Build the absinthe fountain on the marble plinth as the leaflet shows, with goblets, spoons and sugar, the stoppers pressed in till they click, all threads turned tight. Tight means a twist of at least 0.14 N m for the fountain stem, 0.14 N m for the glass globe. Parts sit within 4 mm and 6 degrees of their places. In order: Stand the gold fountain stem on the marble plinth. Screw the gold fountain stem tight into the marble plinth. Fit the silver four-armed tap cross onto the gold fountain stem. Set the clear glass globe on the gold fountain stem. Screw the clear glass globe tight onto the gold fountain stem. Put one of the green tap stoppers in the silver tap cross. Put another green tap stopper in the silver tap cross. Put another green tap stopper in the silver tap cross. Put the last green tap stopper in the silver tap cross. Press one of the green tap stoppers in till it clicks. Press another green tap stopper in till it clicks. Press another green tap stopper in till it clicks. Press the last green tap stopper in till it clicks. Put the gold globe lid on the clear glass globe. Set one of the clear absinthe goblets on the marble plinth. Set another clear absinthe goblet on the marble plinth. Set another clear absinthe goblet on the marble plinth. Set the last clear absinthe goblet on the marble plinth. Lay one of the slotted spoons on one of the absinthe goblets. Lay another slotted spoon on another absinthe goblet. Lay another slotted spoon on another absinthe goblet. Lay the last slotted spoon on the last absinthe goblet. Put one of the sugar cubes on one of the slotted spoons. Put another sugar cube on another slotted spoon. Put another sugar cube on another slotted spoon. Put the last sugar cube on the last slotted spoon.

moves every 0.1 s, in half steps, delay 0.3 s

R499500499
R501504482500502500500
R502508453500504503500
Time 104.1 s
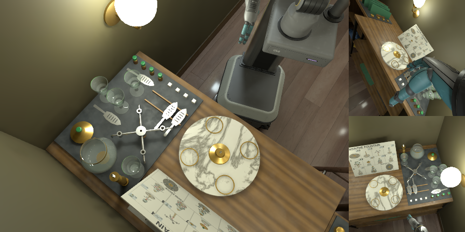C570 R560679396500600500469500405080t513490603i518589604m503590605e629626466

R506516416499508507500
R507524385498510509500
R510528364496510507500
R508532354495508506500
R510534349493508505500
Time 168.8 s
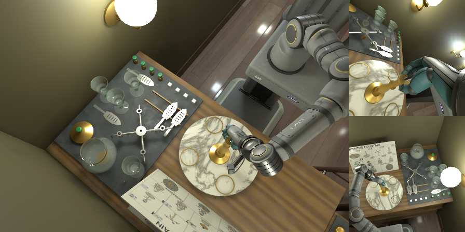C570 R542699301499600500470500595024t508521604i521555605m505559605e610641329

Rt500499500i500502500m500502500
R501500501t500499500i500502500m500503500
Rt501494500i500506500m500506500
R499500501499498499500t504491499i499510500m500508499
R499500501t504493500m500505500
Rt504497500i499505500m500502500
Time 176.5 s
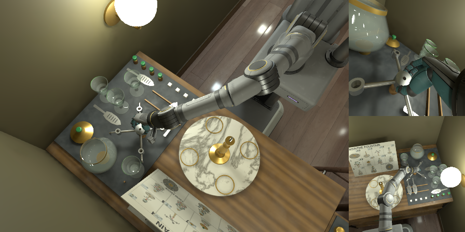C570 R462734323484597480421500561032t512514604i521559605m504559605e562662341

hold
hold
hold
R517480494500490500500
R535462486500480497500
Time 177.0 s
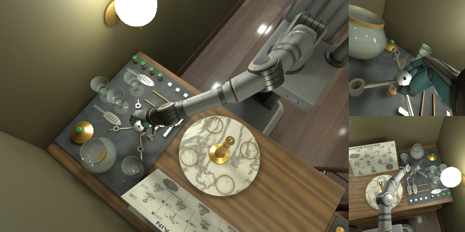C570 R462727323484597480421500561032t511514604i520559605m504559605e563657341

R561438477500468497500
R581422471501458499500
R593410469501454499500
R600404467501450499500
R603402469501450499500
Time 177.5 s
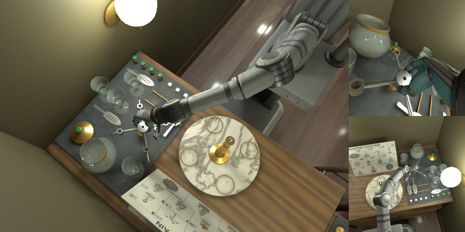C570 R466722321486597478416500554032t511514604i520559605m504559605e567650340

R605400471501450499500
R606402472501450499500
R606402475501450499500
R605408479500450500500
R605412482500448500500
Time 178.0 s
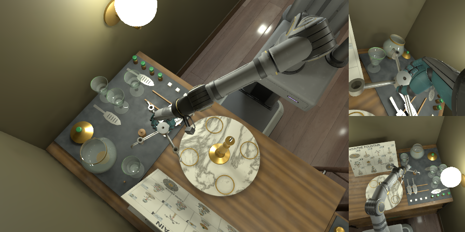C570 R488702313495597476402500520032t511514604i520559605m504559605e582626346

R603422485499448501500
R600430488499448501500
R594442491500450500500
R589454491500450500500
R582468493500450500500
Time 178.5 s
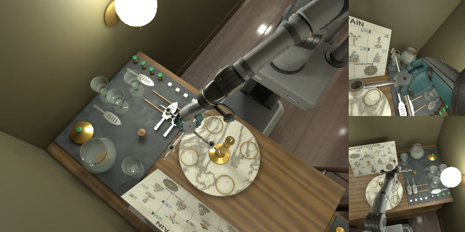C570 R510685309503597475401499485032t511514604i520559605m504559605e593610364

R576480493500448500500
R568492494500448500500
R561502493500450500500t506539484i497479492
R553512492501450499500
R546520493501452499500
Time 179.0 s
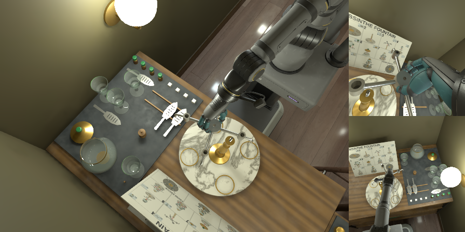C570 R527678307511597478412499452032t511514604i520559605m504559605e599605379

R535520494501460499500
R524518495500468500500
R514512496500480500500
hold
R503502500
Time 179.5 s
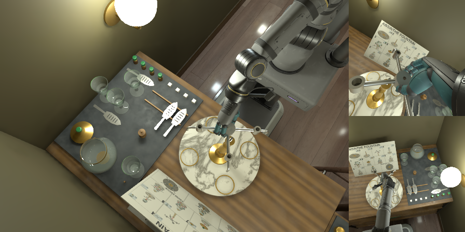C570 R538681306518597483432500427032t513515604i520560605m503559605e600605382

R500500500500498500500
hold
Rt503539484
R499498501
hold
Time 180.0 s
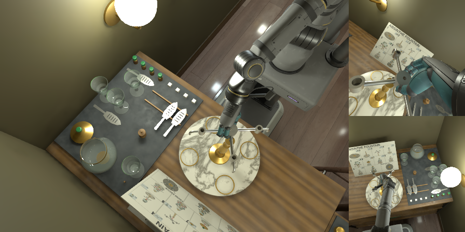C570 R539682306518597484437499422032t513515604i520560605m503559605e599605381

hold
R508502485501492501500
R514508472501486501500
R517514469501486501500
R512520478500490500500
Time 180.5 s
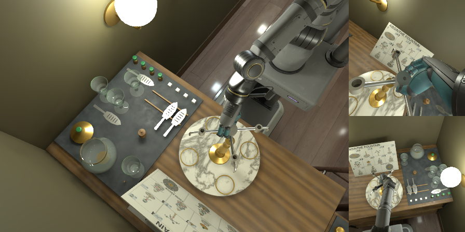C570 R539682306518597484437499422032t512515604i520559605m503559605e599605381

R505522488499494501500
R501522496
R499516499
hold
hold
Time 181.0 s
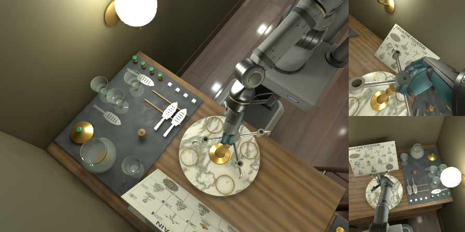C570 R542686301519597486443499417032t512515604i520559605m503559605e598606377

R499500501
hold
hold
R499514501
R499528499
R499540499
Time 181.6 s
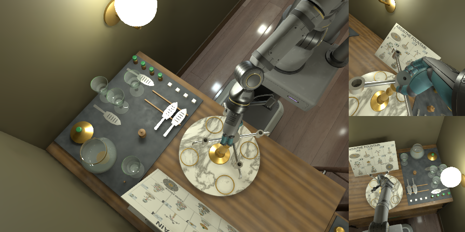C570 R542688301518597486444499417032t512515604i520559605m503559605e598606376

R499542499t502530490i498483495m501484494
R499530501t500511499i499494499m501495499
Rt500499500i500501500m500501500
Ri500501500m499501500
Rt500500499i500502500m499502500
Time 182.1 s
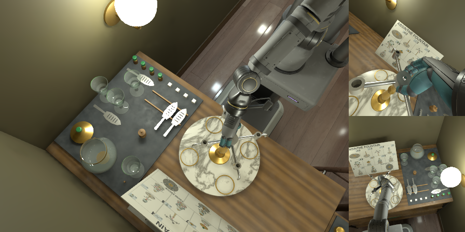C570 R542694301518597486444499417032t512514604i519559605m504559605e596607373

Rt500499500i500502500m500502500
Rt501495500i500506500m500506500
Rt501492500i500511500m501511500
Rt501495500i500509500
Rt500498500i500504500m502505499
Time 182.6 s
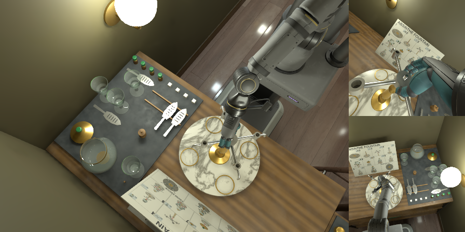C570 R542695301518597486444499417038t512511604i520562605m503561606e595607373

Rt500501500
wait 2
R497484500
R496466502
R494446503
R493436505
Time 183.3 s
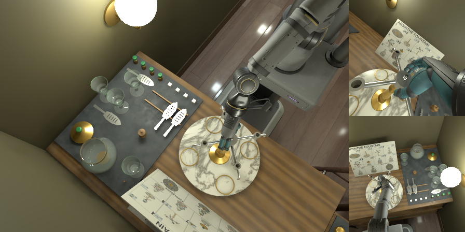C570 R542695301518597486444499417053t512506604i520572606m505572605e595607373

R492438506
R493448505
R494466503
hold
hold
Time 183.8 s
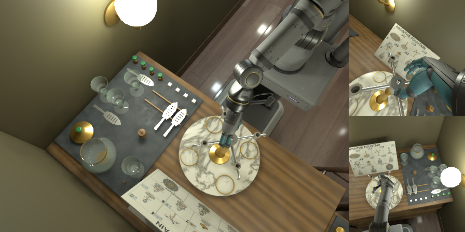C570 R541686302518597486444499417052t512507604i520572606m505572605e598606377

hold
hold
hold
Rt500496500i500506499m500503500
Rt500483498i500519495m500513498
Rt499472493i499531489m499524495
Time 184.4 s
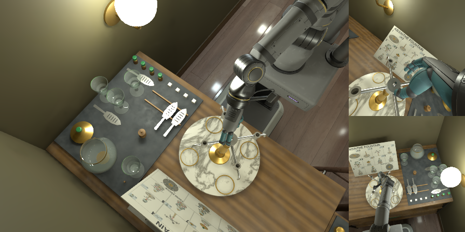C570 R541682302518597486444499417052t512507604i520572606m505572605e599605379

Rt499469487i498531486m498531489
Rt500478487i498521488m498527487
Rt501488490
hold
hold
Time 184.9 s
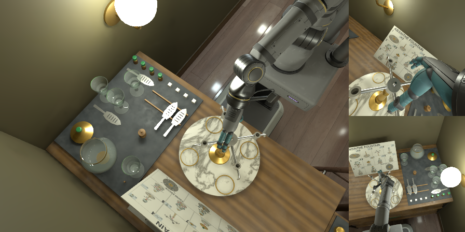C570 R541682302518597486444499417080t512478597i518605594m504600598e599605378

B500499500
B501493500
B503482500
B506468500
B508456500
